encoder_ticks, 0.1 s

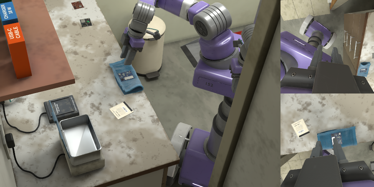R joints 123 85 120 142 81 -103 -121, 198 -457 990, 20 -22 -96, -73 -68 1, 32. L joints -25 15 20 130 -24 53 87, 262 0 1077, 0 0 -100, 42 -91 0, 27. Torso joints 269. Camera 1368 25 2164, -64 -23 -74, -37 93 4
3452,3016,3412,3660,2975,877,672,32,1769,2217,2279,3527,1773,2652,3040,27,269

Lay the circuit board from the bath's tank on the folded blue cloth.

3435,2968,3439,3639,3023,883,692,32,1769,2215,2280,3526,1775,2655,3039,27,268
